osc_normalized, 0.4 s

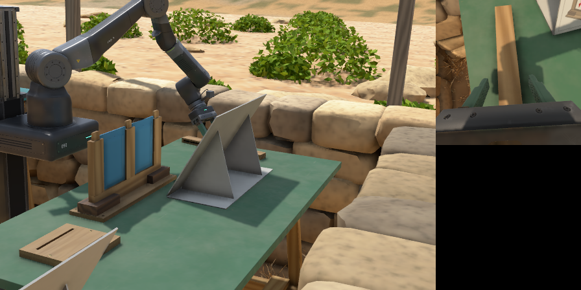R 441 495 46, 61 -12 -78, -18 -98 0, 72. Base. Camera 1304 -1474 615, -38 88 -27, 91 41 4

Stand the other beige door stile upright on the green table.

[0.001, -0.005, -0.163, -0.002, 0.001, 0.007, -0.31, 0.000, 0.000, 0.000]
